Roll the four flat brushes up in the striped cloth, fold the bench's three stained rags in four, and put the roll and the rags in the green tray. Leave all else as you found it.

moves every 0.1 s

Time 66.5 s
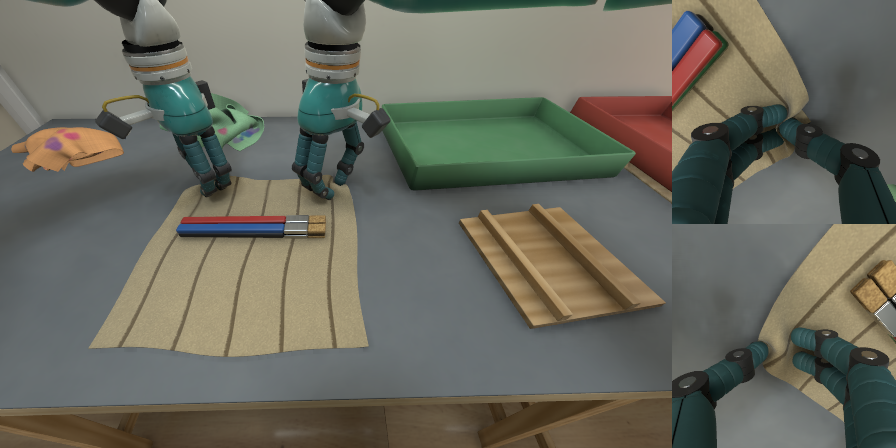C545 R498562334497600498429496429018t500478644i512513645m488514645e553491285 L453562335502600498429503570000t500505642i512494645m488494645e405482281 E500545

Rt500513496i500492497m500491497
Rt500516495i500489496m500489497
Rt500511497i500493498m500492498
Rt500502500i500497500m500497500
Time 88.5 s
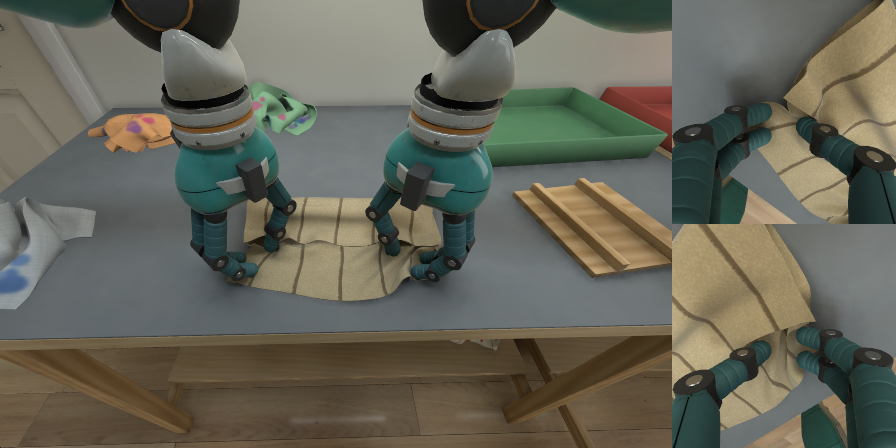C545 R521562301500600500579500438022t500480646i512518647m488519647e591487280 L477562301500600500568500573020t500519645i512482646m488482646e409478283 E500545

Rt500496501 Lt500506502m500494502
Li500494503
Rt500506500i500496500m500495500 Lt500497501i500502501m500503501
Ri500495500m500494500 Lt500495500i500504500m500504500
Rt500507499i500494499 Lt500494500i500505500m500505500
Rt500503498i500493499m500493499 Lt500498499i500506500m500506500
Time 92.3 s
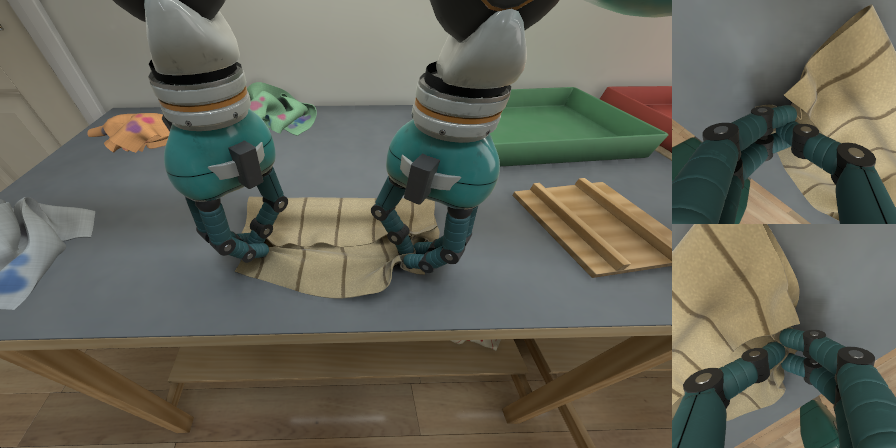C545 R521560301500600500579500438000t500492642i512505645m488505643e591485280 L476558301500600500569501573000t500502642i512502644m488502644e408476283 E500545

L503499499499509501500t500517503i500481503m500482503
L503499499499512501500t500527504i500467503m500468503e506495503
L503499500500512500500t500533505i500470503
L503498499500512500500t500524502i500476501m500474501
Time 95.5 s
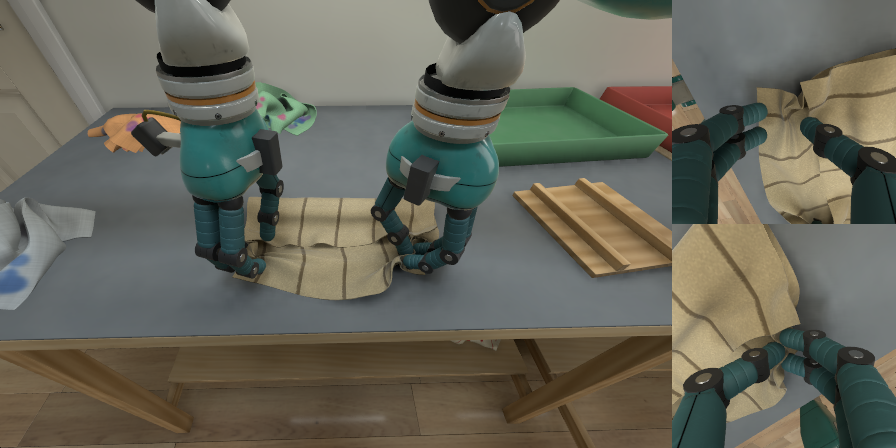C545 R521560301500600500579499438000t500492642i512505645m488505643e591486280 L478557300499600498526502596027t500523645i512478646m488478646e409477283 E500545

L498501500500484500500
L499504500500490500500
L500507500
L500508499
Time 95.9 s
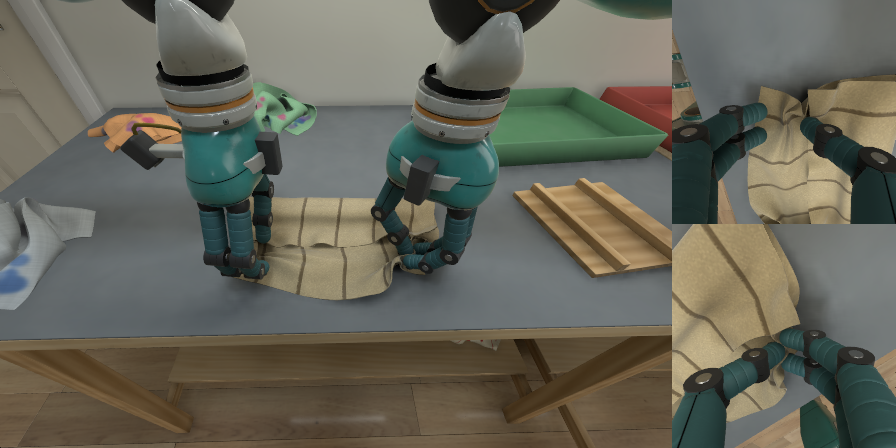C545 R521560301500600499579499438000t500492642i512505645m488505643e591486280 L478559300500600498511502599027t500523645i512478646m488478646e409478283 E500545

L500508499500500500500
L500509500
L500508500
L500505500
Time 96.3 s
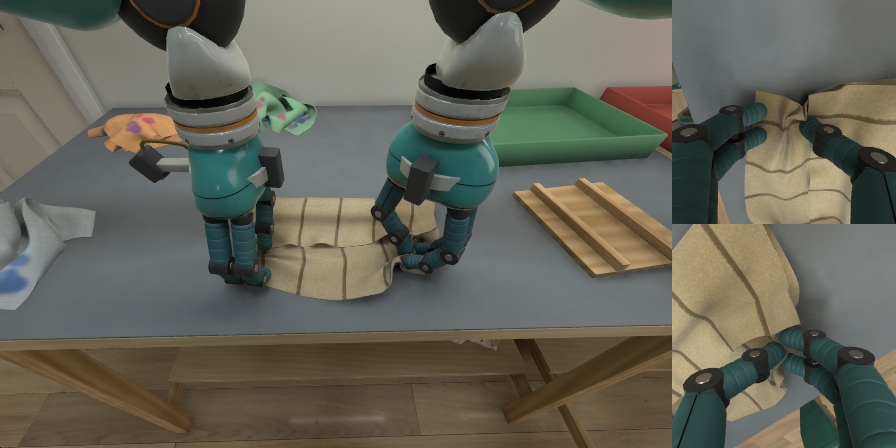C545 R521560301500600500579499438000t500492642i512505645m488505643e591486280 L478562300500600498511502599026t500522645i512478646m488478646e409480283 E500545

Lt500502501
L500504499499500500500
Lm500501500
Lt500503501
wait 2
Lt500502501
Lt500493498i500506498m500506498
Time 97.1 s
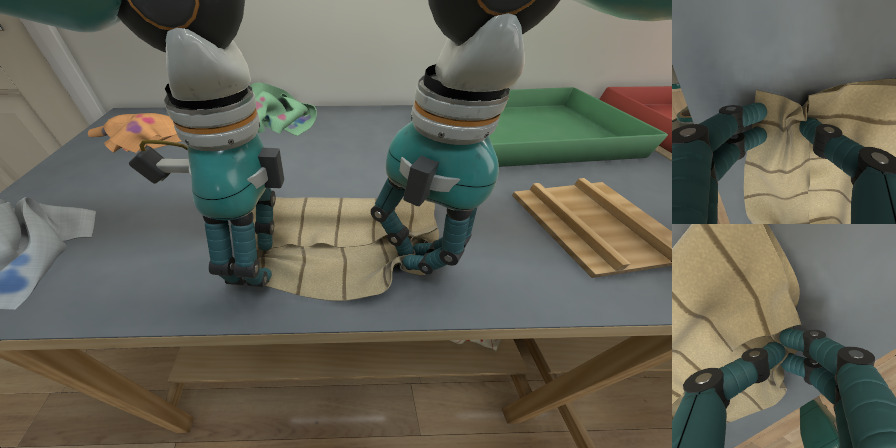C545 R521560301500600499579499438000t500492642i512505645m488505643e591486280 L478562300500600498510502599027t500522645i512478646m488478646e409480283 E500545

Lt500485495i500512496m500512496
Lt500480492i500516495m500516495
Lt500484494
Lt500494498i500506499m500506499
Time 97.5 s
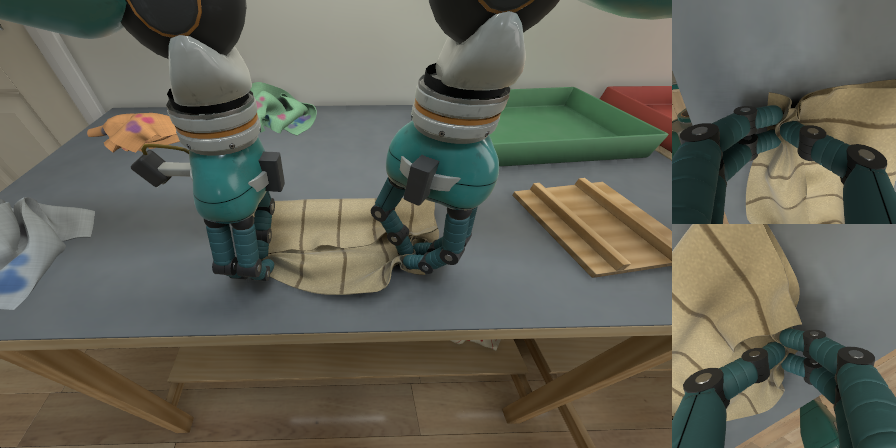C545 R521560301500600499579499438000t500492642i512505645m488505643e591486280 L478563300500600498510502599000t500505639i512491642m488491642e409481282 E500545

Lt500502503i500500502m500500502
Lt500503503i500499502m500499502
Lt500507504i500496502m500495502
Lt500511504i500492503m500491503
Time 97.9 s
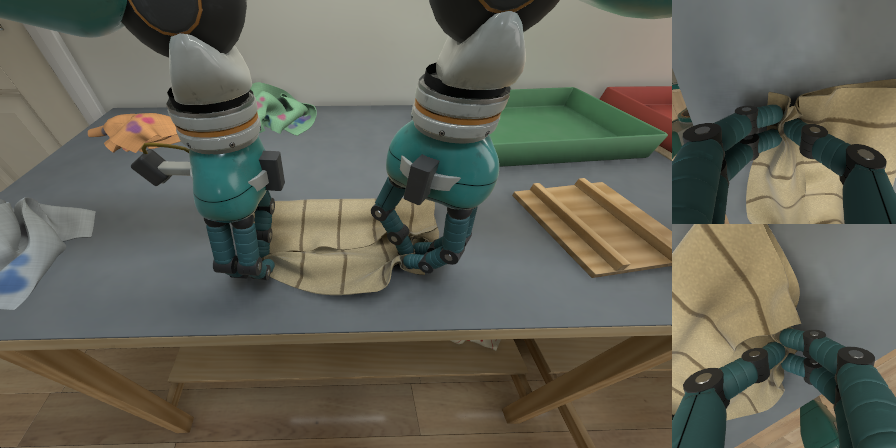C545 R521560301500600500579499438000t500492642i512505645m488505643e591486280 L478562300500600497510503599002t500509642i512490644m488490644e409481282 E500545

Lt500511504i500491503m500491503
Lt500511504i500490503m500491503
Li500493502
Lt500508503i500494502m500494502
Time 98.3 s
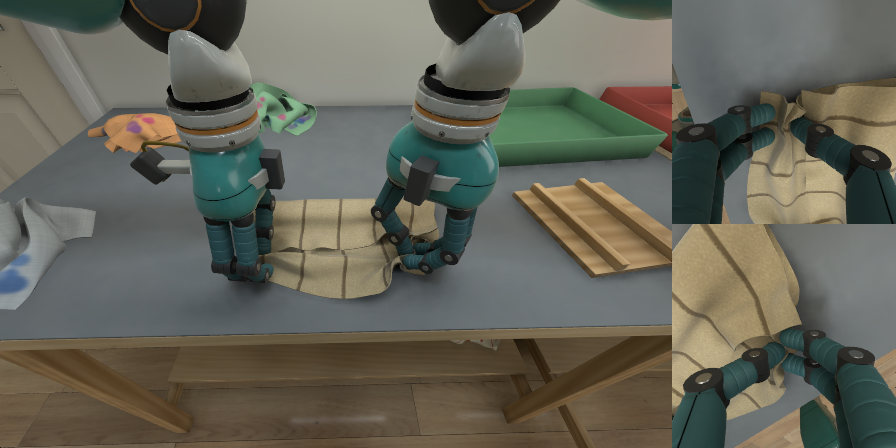C545 R521560301500600499579499438000t500492642i512505645m488505643e591486280 L478562300500600498511502599013t500515644i512484646m488484646e409480283 E500545

Lt500507503i500495502m500495502
Lt500500501i500500501m500501500
Lt500491497i500507498m500508498
Lt500483492i500514495m500514495
hold
Lt500487494i500514495m500511496
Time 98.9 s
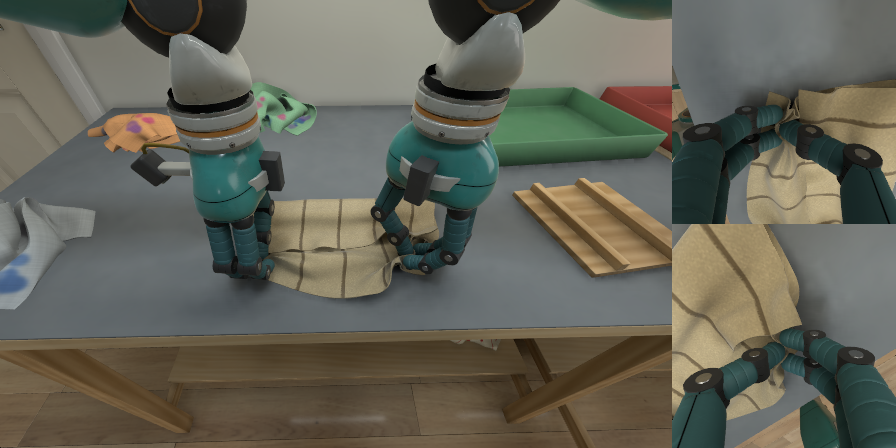C545 R521560301500600499579499438000t500492642i512505645m488505643e591486280 L478562299500600497510503599000t500505641i512491644m488492644e409481283 E500545

Li500510496
hold
Lt500489495i500511496m500510496
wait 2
R501497500500501500500 L499496501m500511496
R503494501499502500500 L498490502499500500500t500489494
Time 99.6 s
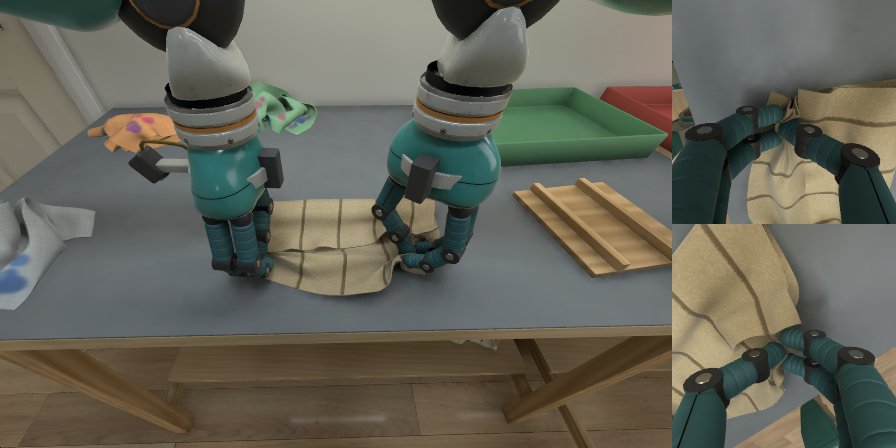C545 R521559301500600499578500437000t500492642i512505645m488505643e591485280 L477561300500600497511503599000t500504642i512491644m488492644e409480282 E500545

R504493501498502500500 L498487502498500500500t500488494i500512495
R504494501498503500500 L497487502m500511495
R503492504498505499500 L497488505498499500500
R502489506496507499500 L498488507496499500500m500512495
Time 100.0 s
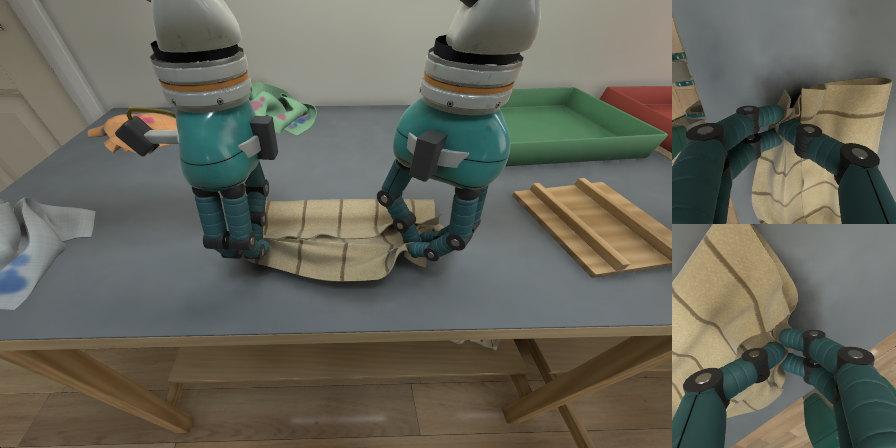C545 R522556302500600496574497433000t500492642i512504645m488504643e592484280 L477555301500600494510506599000t500504642i512491645m488492645e408477283 E500545

R501489508496507499500t500514493 L498489508495499500500i500512495
R502489509496507499500i500487494 L499489508495499500500
R501490510495508499500 L499489510495499501500
R501491512494510498500m500491496 L499491512495498501500t500487493
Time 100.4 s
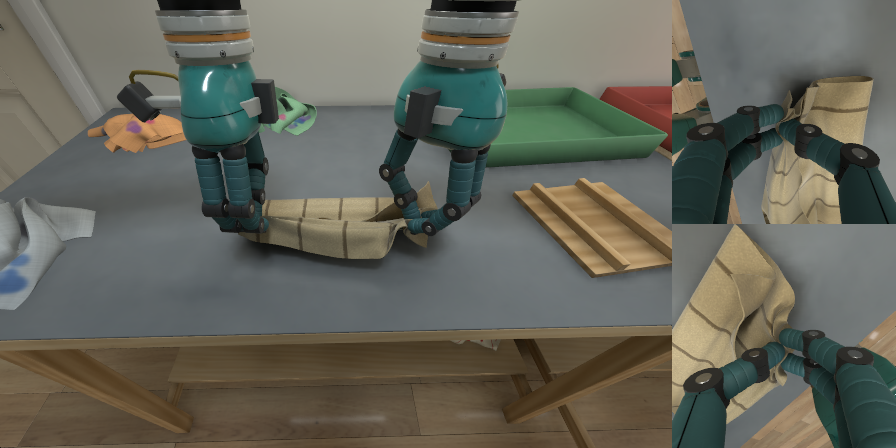C545 R522551306500599489566492425000t500492642i512504645m488504643e590481282 L477551305500599487508513599000t500505642i512492645m488493645e410475284 E500545

R502493514494510498500 L498493513494498500500
R501493515495510498500 L498493514494499500500
R501495515495510498500 L499494515495499500500i500513494
R502497516494510498500 L499497516495498501500
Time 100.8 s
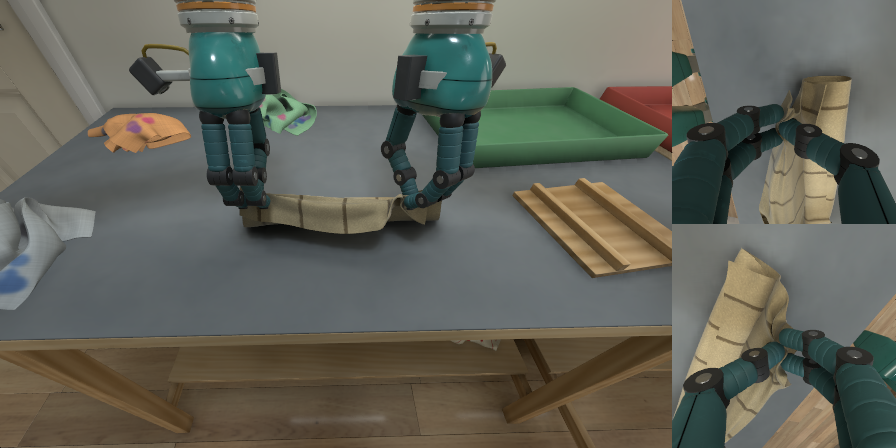C545 R522548312500598481554484417000t500492643i512504645m488504644e586480284 L477548311501598479506521598000t500505642i512492645m488493645e413474285 E500545

R502498516494509497500 L498499516494499501500
R501498517495509497500 L498499516494499500500
R501501516495510497500 L498500515495499500500
R501503515495510497500 L498503515495498501500
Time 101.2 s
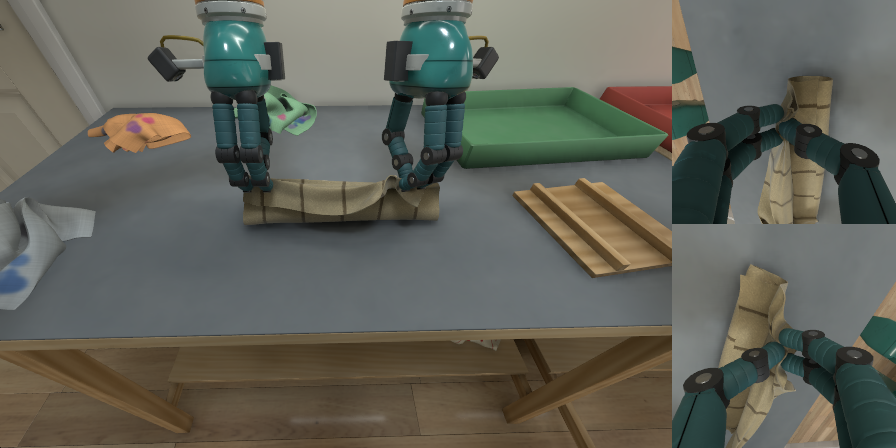C545 R522548318500596472541475413000t500492643i512504645m488504644e579480286 L477548318501595470504530595000t500505642i512492645m488492645e420475287 E500545

R502504516495510497500 L498504515495498501500
R502504516495509496500 L498504515494499501500
R502506514495508496500 L498506514495499501500
R502508513496508497500 L498508512496499501500
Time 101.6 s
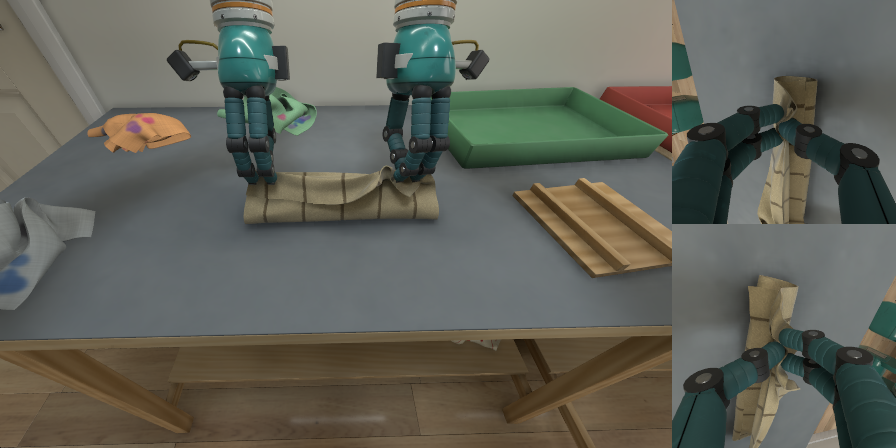C545 R522550324500593464529466410000t500492642i512504645m488504644e569481288 L477550324501593463502537593000t500504642i512492645m488492645e430478289 E500545

R502509512496507497500 L498509511496499501500
R502509511497506496500 L498509511496499501500
R501510509498505497500 L498510509
R502510508499504498500 L498511506499500501500
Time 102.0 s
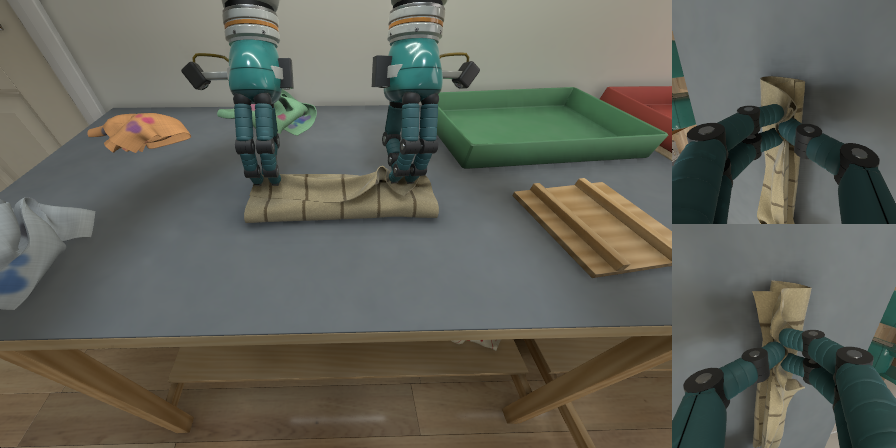C545 R522554328499592460520461410000t500492642i512504645m488504644e559483288 L477553328501591458501542591000t500504642i512492645m488492645e441481289 E500545

R502510507499502498500 L498511506499500501500
R502510506499502498500 L497510505499500501500
R502507504 L497506503
L498503501500500501500
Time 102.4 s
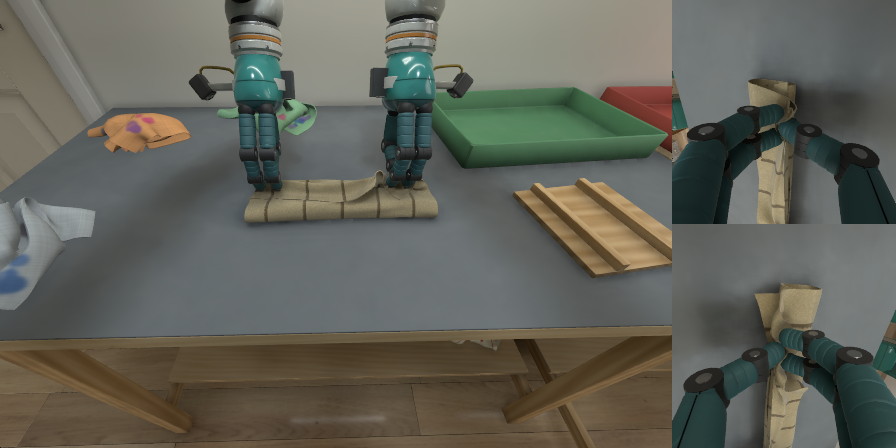C545 R522557330499591459517459410000t500492642i512504645m488504644e549484287 L477556329501590457501543590000t500504642i512492645m488492645e450483287 E500545

hold
hold
hold
hold
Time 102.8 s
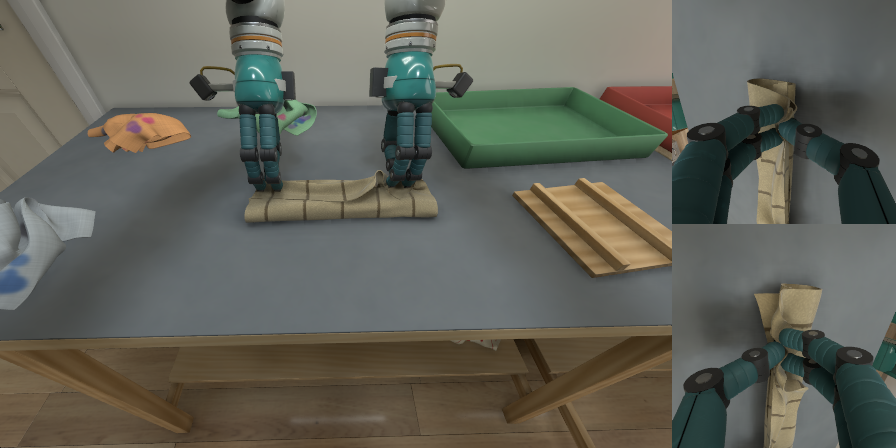C545 R522557330500591459518460410000t500492642i512504645m488504644e549484287 L477557329501590457501543590000t500504642i512492645m488492645e451483287 E500545

R502502502502502498500 L498502503502500501500
R502503504504504498500 L498503504504499501500
R503504504505504498500 L498504505505499500500
R502504504504504498500 L497504504504500500500i500512495
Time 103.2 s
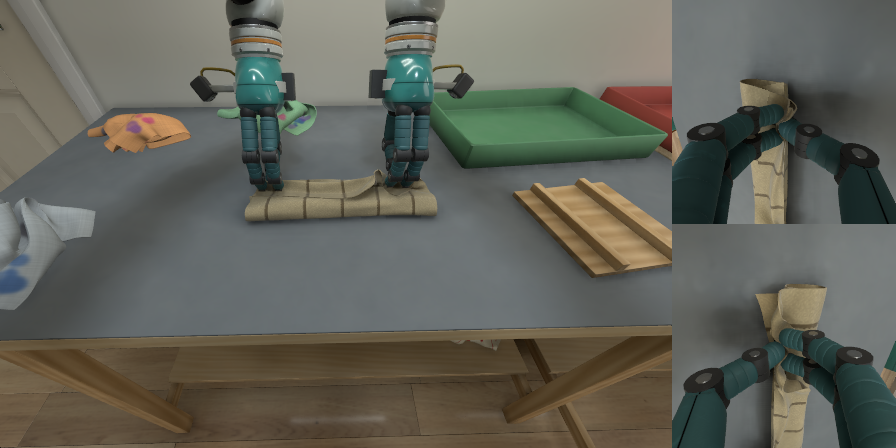C545 R522558331500593464512464407000t500492642i512504645m488504644e553484287 L477558331501593462500538593000t500504642i512492645m488492645e447483288 E500545

Rt500508496i500493496m500497498 L498503502t500493497i500507497m500507497
R502502501501501499500t500497501i500505500m500507502 Lt500506501i500497500m500497500
Rt500489503i500514501m500514503 Lt500514503i500490501m500489501
Rt500487503i500515501m500515503 Lt500516503i500489501m500488501
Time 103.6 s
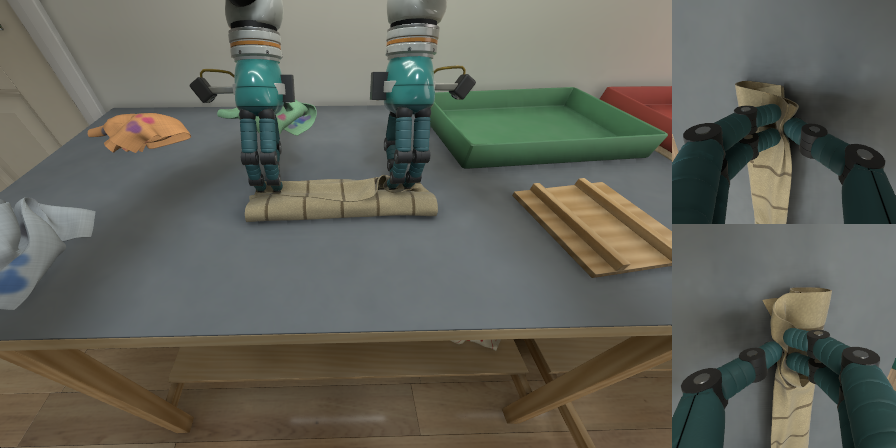C545 R522558332500594465510465407007t500487644i512511645m488512646e554484287 L476558331500593463500537593007t500512644i512487645m488488645e446483288 E500545

Rm500511502 L500500501501500500500t500513503
Rt500495501i500505501m500505501 Lt500506501i500496501m500496501
Rt500499500m500501500 L500500500t500501501
Rt500498500i500502500m500502500 Lt500502500i500498500m500498500
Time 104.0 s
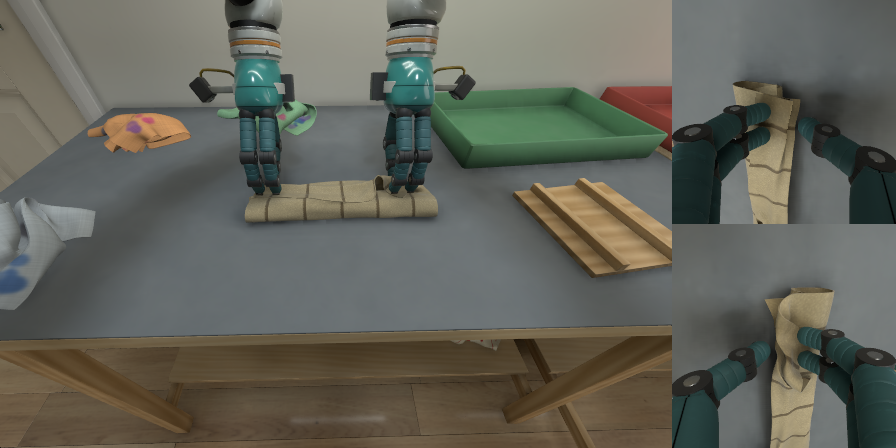C545 R522558332500594465510465407022t500480645i512519647m488519647e554484287 L476558332500593464500536593023t500521646i512481647m488481647e446483288 E500545

R500500503503501500500i500502500 L500500503502500500500t500501500i500498500
R500500506505502500500 L500500506504500500500
R501500508505502499500 L500500507506500500500
R500501508506502499500 L500501508506500500500
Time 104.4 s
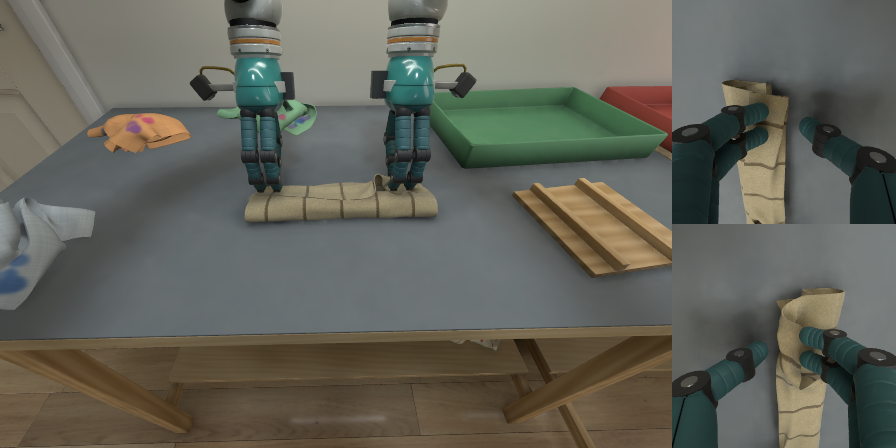C545 R522559335500596472508472404026t500478645i512521647m488521647e556484288 L476558334500595470500530595025t500522645i512479646m488479646e443482288 E500545

R499501507506503500500 L499501508506500500500
R500501507506503500500 L500500507506500500500
R500500508506502500500 L500500507506500500500
R500499507505502500500t500496500i500504500m500504500e506495501 L500500507505500500500t500505500i500496500m500496500
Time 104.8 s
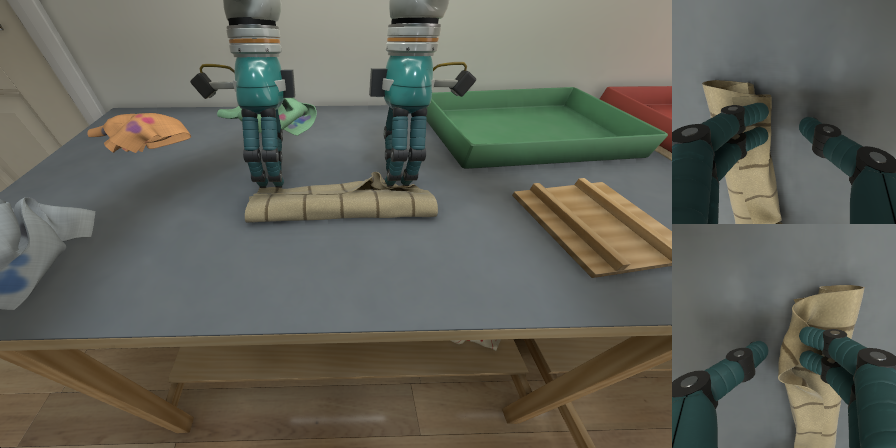C545 R522559338500598480504480402026t500478645i512521647m488521647e560484288 L476559338500598478500522598026t500522646i512479647m488479646e439481289 E500545

R500497506505501500500t500493500i500507500m500507500 L500497507505500500500t500507500i500493500m500493500
R499493506505500500500 L501494507505500500500
R498493506505500500500 L501493506505500500500t500504500
R498492506505500500500 L501493506505500500500
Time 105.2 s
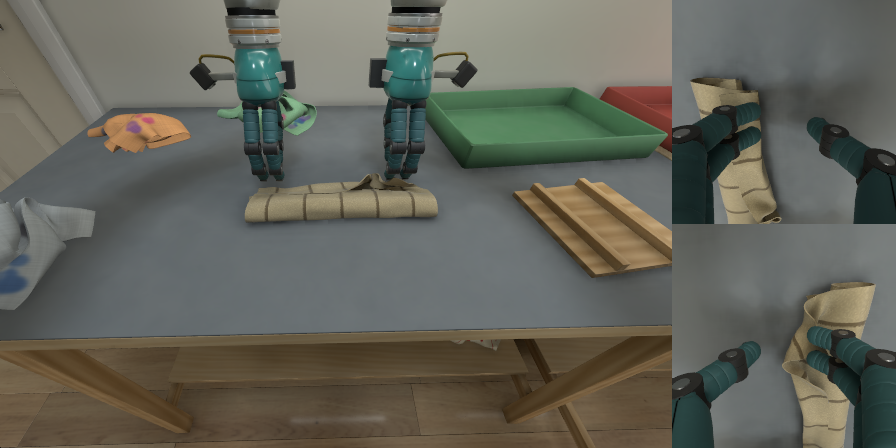C545 R522556341500599488503488401039t500471645i512527647m488527647e563481288 L477556341500599486500514599039t500529646i512473647m488472646e437479289 E500545

R498492506504500500500 L500492507505500500500
R498492505504500500500t500496500i500504500m500504500 L501492505504500500500t500504500i500496500m500496500
R496491500504501500500t500492500i500508500m500508500 L503491501504500500500t500508500i500492500m500492500
R493489495504501500500 L504489497504500500500
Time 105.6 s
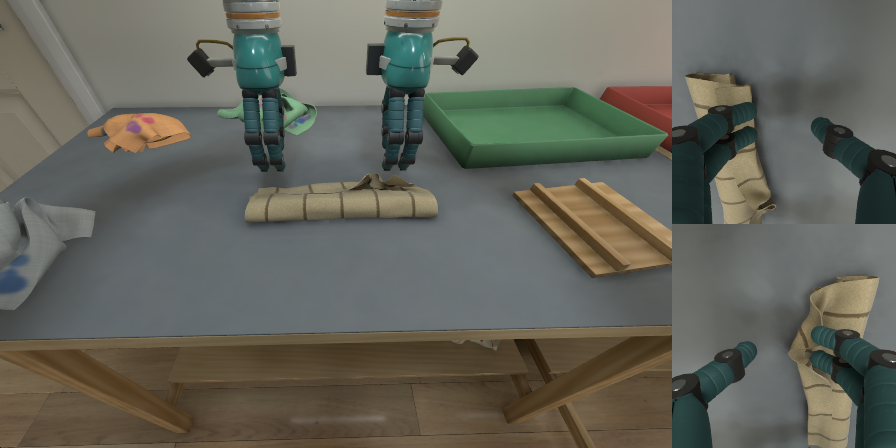C545 R520552342500600494503494400048t500466645i512532647m488532647e566479288 L478553342500600492500508600048t500533646i512468647m488468646e434476289 E500545

R491489493503501500500 L504488494504499500500
R491489493503501500500 L504489494504499500500
R490489493503501500500 L505489494504500500500
R492490493503501500500 L505489494504500500500
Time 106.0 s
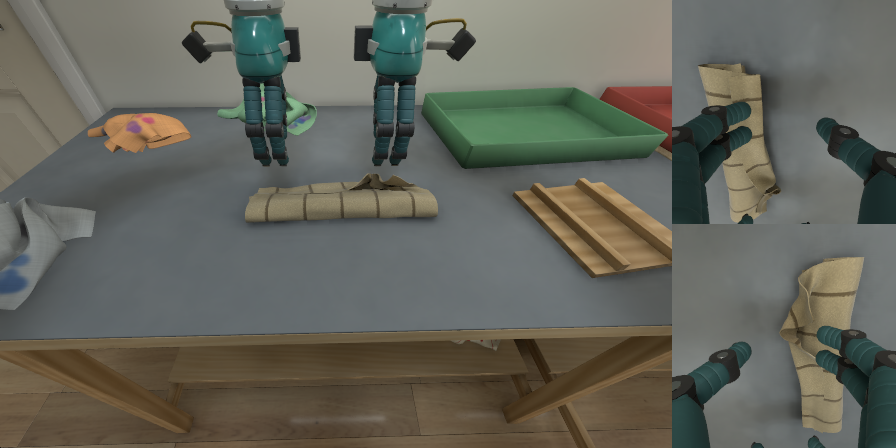C545 R516548339500600499501499400055t500463645i512535647m488535647e569477289 L479548339500600499500501600055t500537646i512465647m488465646e428472289 E500545

R496494496 L503493496
R498498499
R499500500
hold
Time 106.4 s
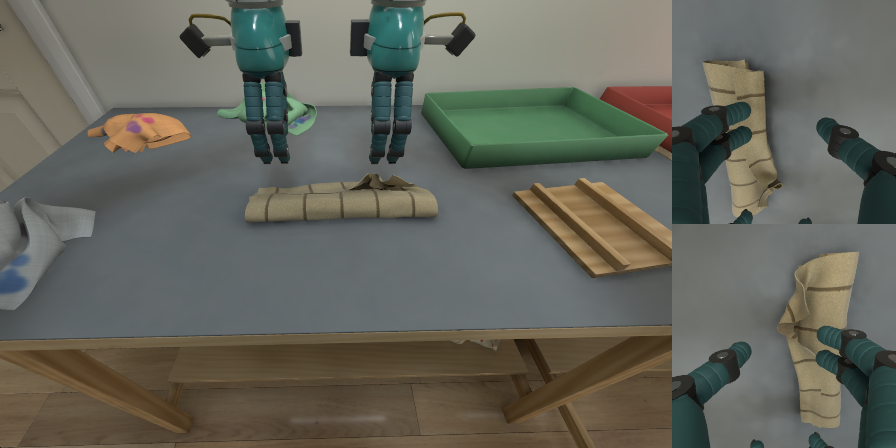C545 R515547339500600500501500400055t500463645i512535647m488535647e570476289 L480547339500600500499500600055t500537646i512465647m488465646e427471289 E500545

B501499500
B509497500
B524493500
L500502503500500500500 B537489500
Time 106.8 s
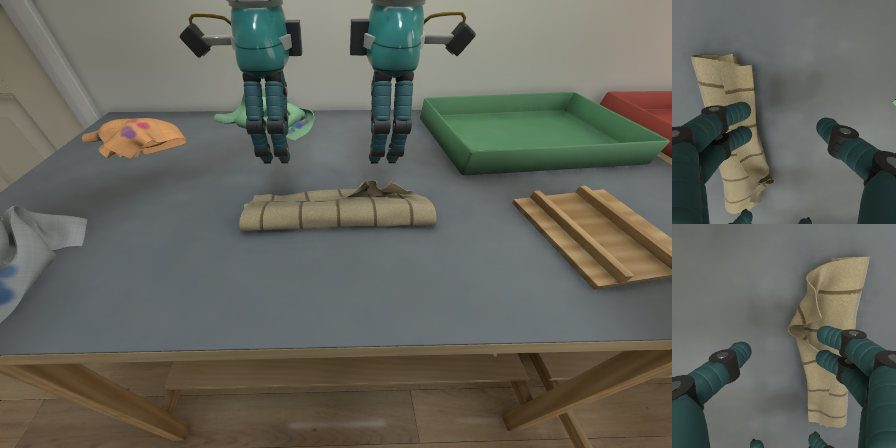C545 R515546339500600501501501400055t500463645i512535647m488535647e569476288 L480546339500600500500500600055t500537646i512465647m488465646e426471288 E500545

B543488500
B540489500
B529492500
B512496500
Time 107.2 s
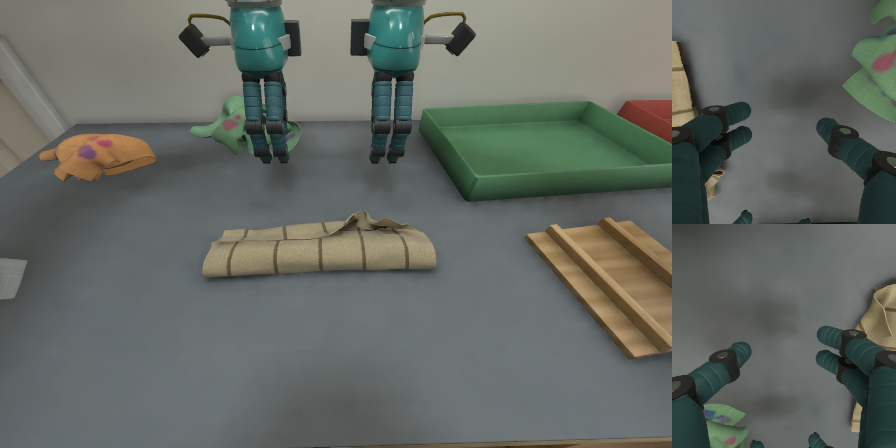C545 R515547339500600499501499400055t500463645i512535647m488535647e569476287 L480547339500600500499500600055t500537646i512465647m488465646e426471287 E500545

hold
hold
hold
hold
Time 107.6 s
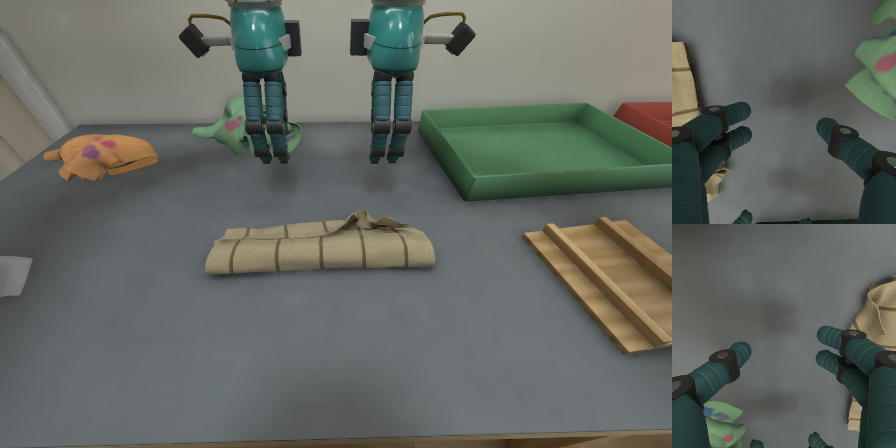C545 R515546339500600500501500400055t500463645i512535647m488535647e570476289 L480547339500600500499500600055t500537646i512465647m488465646e426471289 E500545

hold
hold
hold
hold
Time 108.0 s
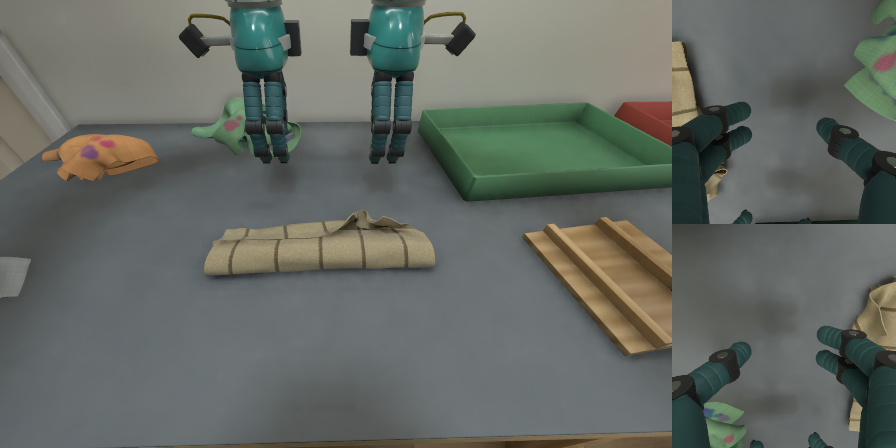C545 R515546339500600500501500400055t500463645i512535647m488535647e570476289 L480546339500600500499500600055t500537646i512465647m488465646e426471289 E500545

hold
R510499492 L511501494501497502500
R520496484 L521501486501494504500
R525495481 L526501483501493505500
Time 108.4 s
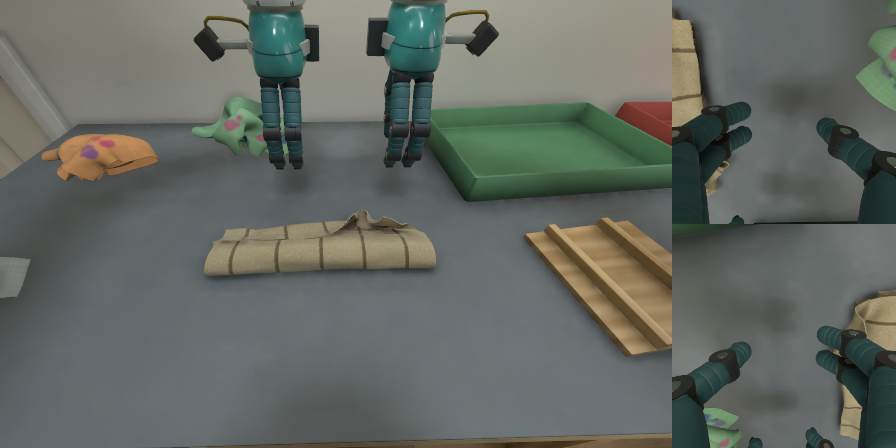C545 R521545334500600500501500400055t500463645i512535647m488535647e576475288 L485547335496600501494499600055t500537646i512465647m488465646e429471290 E500545

R525496481 L526501484502493505500
R524497482 L525502484502494505500
R523497482 L524502484501493505500
R523496482 L524502484501493505500
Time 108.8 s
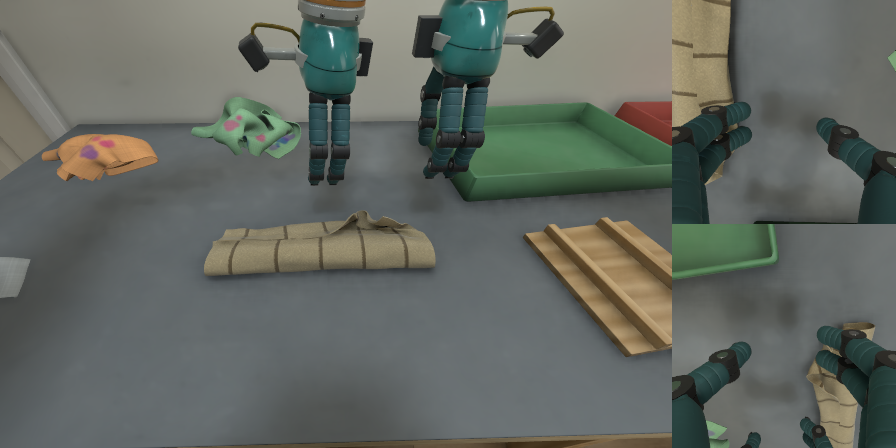C545 R531544326500600501501501400055t500463645i512535647m488535647e590474283 L496548328488599503484495599055t500537646i512465647m488465646e439470290 E500545

R524496482 L525501484502493505500
R524497482 L525502484502493506500
R524496482 L525502484501493505500
R524496482 L525502484501494505500
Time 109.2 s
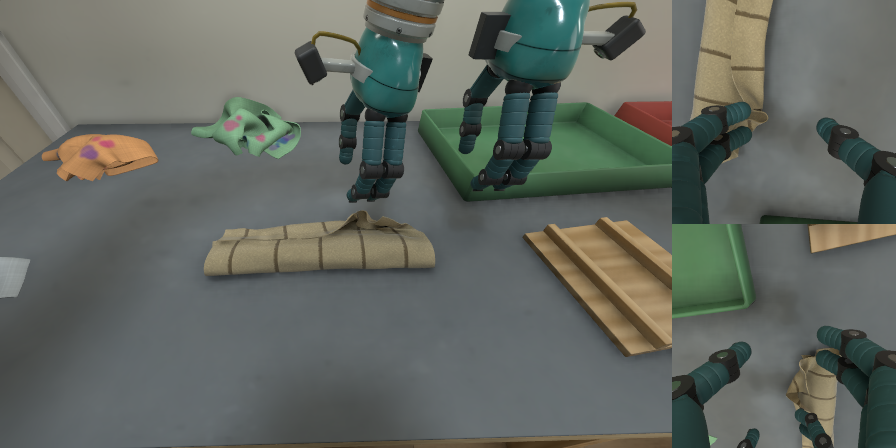C545 R542542318500600501501501400055t500463645i512535647m488535647e602472277 L507548321480598504474491596055t500537646i512465647m488465646e451471290 E500545

R523496482 L524502484501494505500
R523497481e523491484 L524502484502493505500
R522497483 L523502485502493505500
R513497490 L514506491
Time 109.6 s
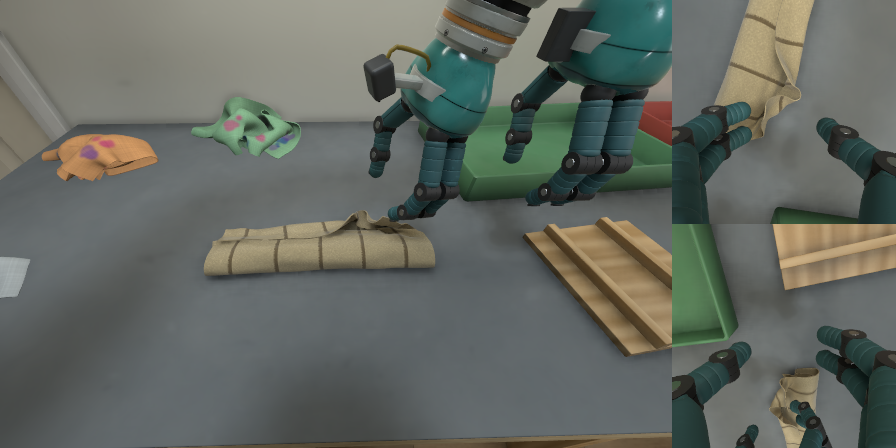C545 R551540311500600501501501400055t500463645i512535647m488535647e612469270 L516549314472596504466486593055t500537646i512465647m488465646e464472287 E500545

R504499496 L504511497
L499513500
L500512501
L500508504500498500500
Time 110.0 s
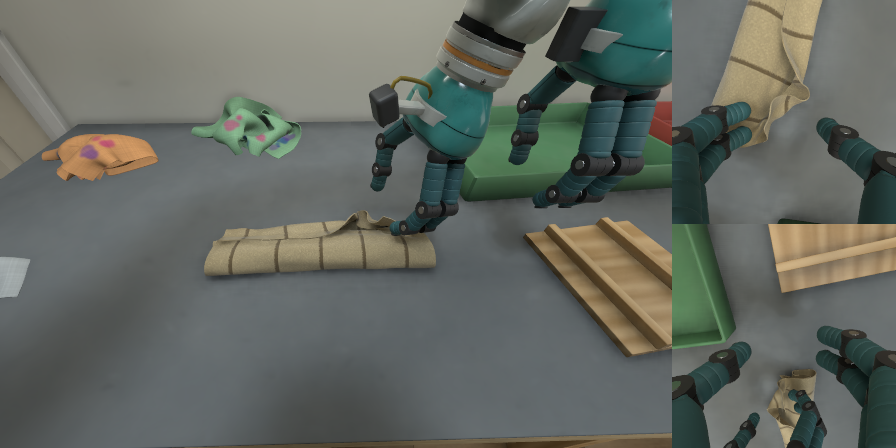C545 R552540310500600500501500400055t500463645i512535647m488535647e613469269 L517554314472596504465487593055t500537646i512465647m488465646e467475285 E500545

L498505506500497500500
L496503507500497500500
L496503507500497500500
L497502507500497500500
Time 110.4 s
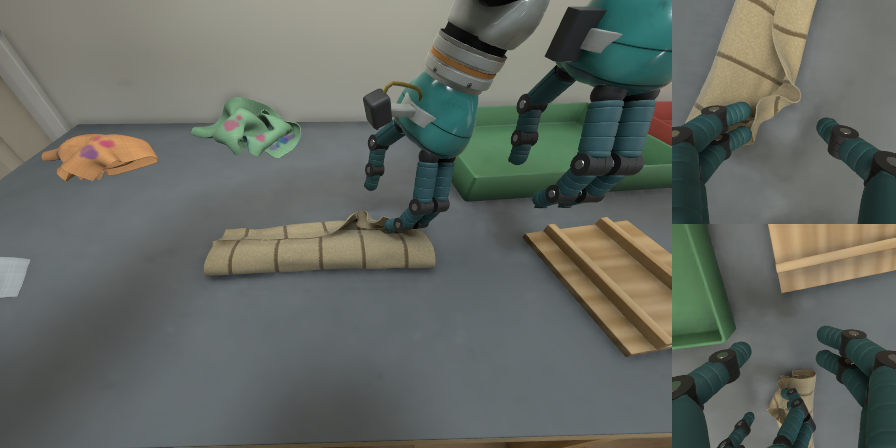C545 R552540310500600500501500400055t500463645i512535647m488535647e613469269 L515556318472596502461487591055t500537646i512465647m488465646e468477285 E500545

L498502508500496500500
L498502508500496500500
L496503507500496500500
L495502506500495500500
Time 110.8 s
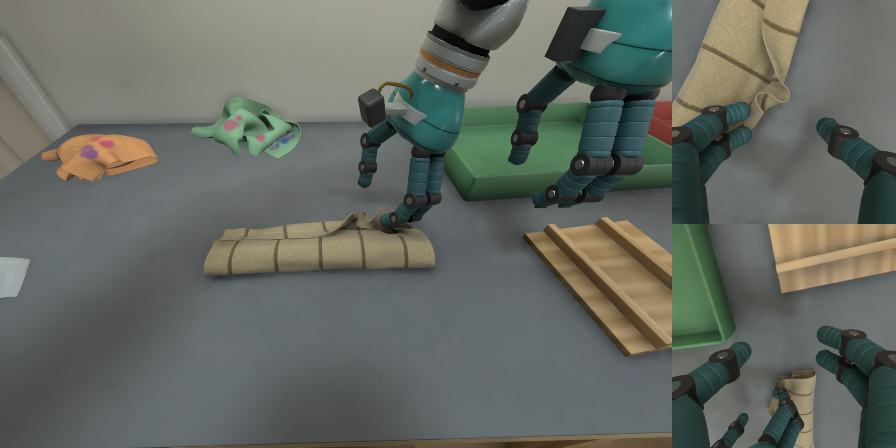C545 R552540311500600500501500400055t500463645i512535647m488535647e613469270 L514557321472596500455487588055t500537646i512465647m488465646e469478284 E500545

L494502505500494500500
L493502505500493500500
L493502505500492500500
L493502505500492500500
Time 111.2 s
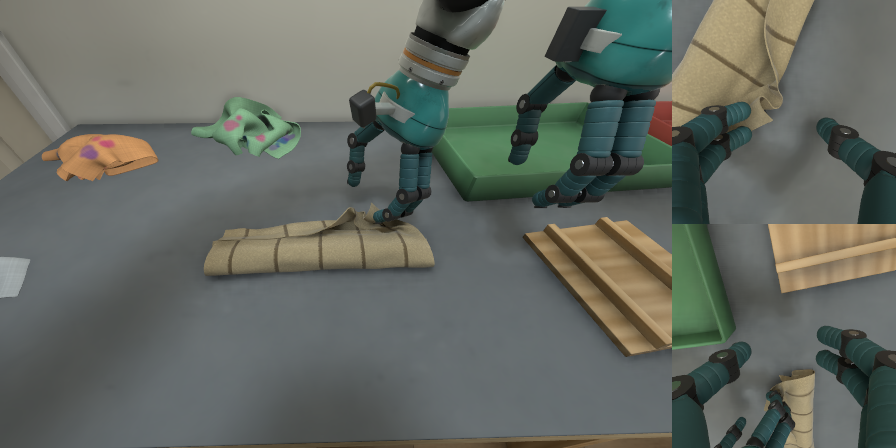C545 R552540310500600500501500400055t500463645i512535647m488535647e613469270 L511558323472596497445487583055t500537646i512465647m488465646e469479284 E500545

L492502504500493500500
L491501502501493500500
L491501500501493500500
L490500499500493500500
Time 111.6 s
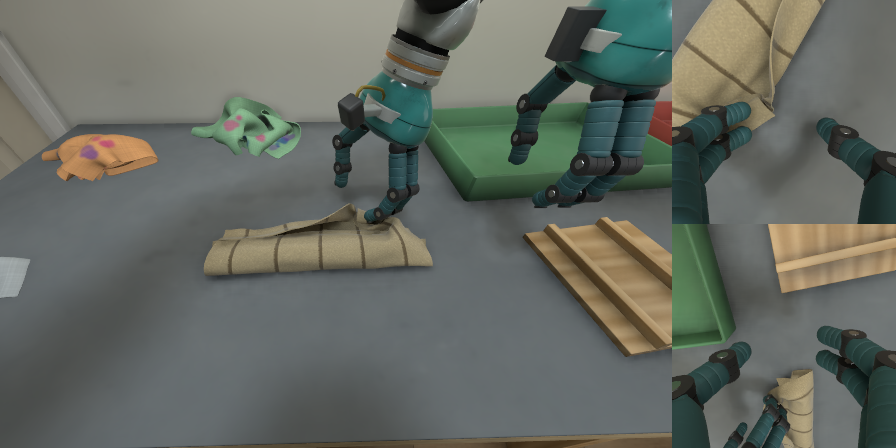C545 R552540310500600500501500400055t500463645i512535647m488535647e613469270 L507558323473596495437486576055t500537646i512465647m488464646e466479285 E500545

L490500499499493500500
L490500499500493500500
L491501498500493500500
L490500498500493500500
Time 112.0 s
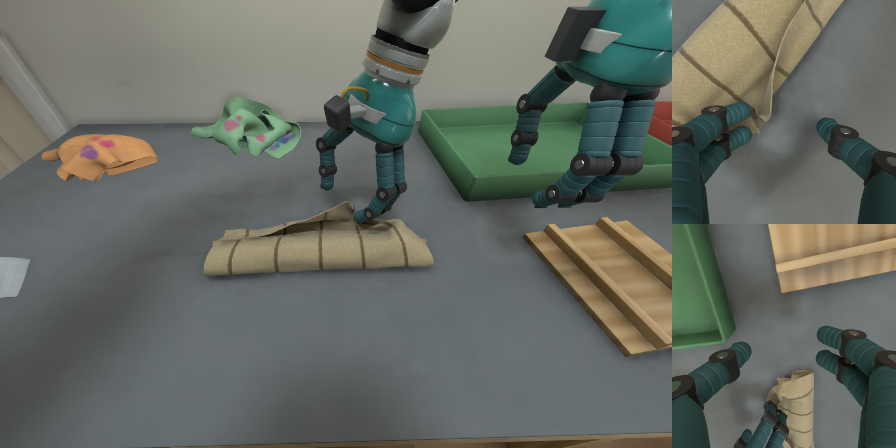C545 R552540310500600500501500400055t500463645i512535647m488535647e613469270 L503558323474596492429486569055t500537646i512465647m488464646e461479286 E500545

L490500498500494500500
L490500499500495500500
L491500498500496500500
L491499498500497500500
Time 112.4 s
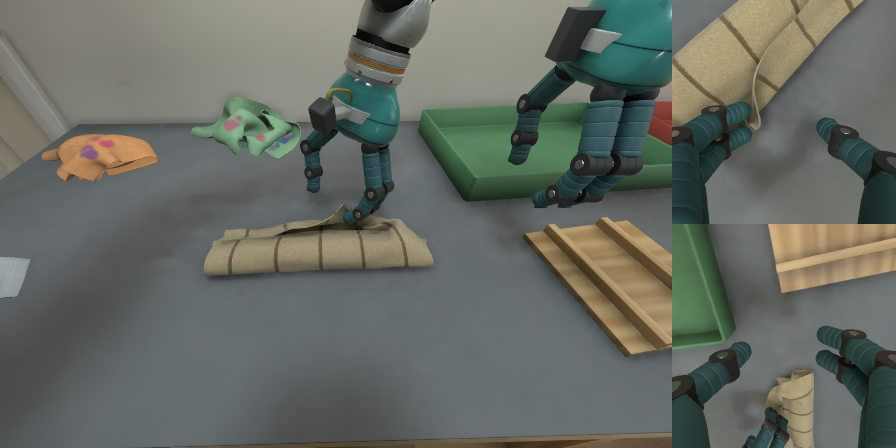C545 R552540310500600500501500400055t500463645i512535647m488535647e613469269 L499558322474596490424486564055t500537646i512465647m488464646e456479288 E500545

L491499498500497500500
L491499498499497500500
L490500498499498500500
L491500498500498500500
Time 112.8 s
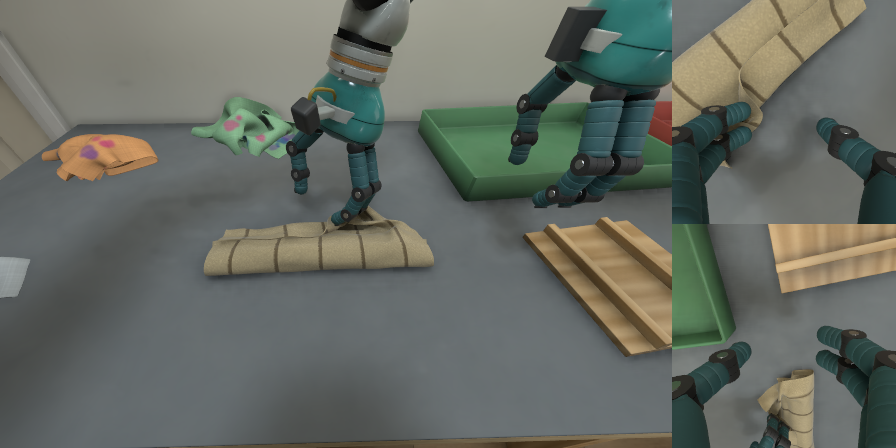C545 R552540310500600500501500400055t500463645i512535647m488535647e613469269 L495558321475596488422487561055t500537646i512465647m488464646e451478288 E500545

L491499498500497500500
L494499499500498500500
L498500500
hold
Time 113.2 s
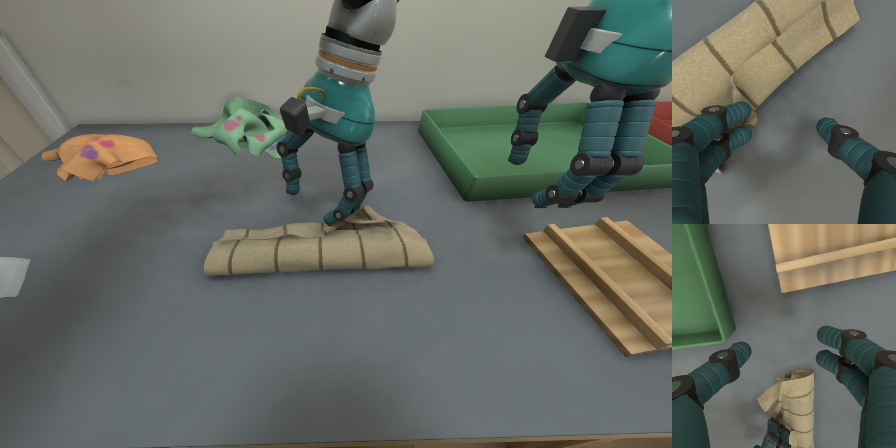C545 R552540310500600500501500400055t500463645i512535647m488535647e613469269 L493558321475596488420487559055t500537646i512465647m488464646e448478289 E500545

hold
L494496497501503499500
L488492495502507499500
L486490495503508498500
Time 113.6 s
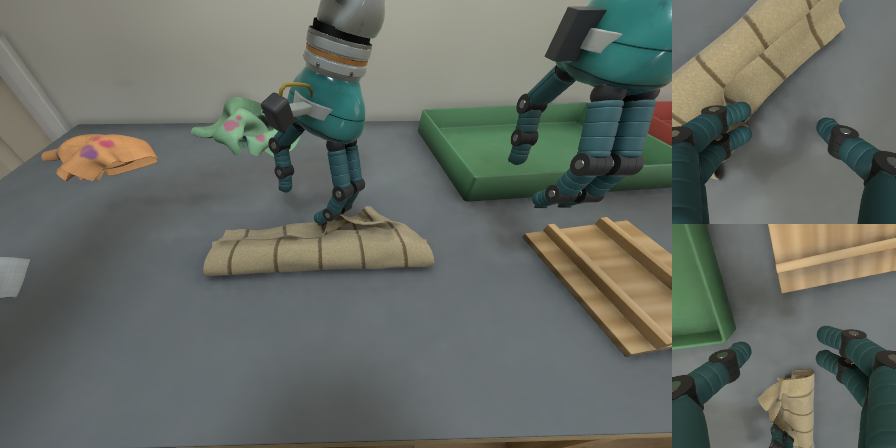C545 R552540311500600500501500400055t500463645i512535647m488535647e613469270 L489556319476597492424486564055t500537646i512465647m488464646e443476290 E500545

L487490495502507498500
L486490495502507498500
L486491495502509498500
L486494495502512498500
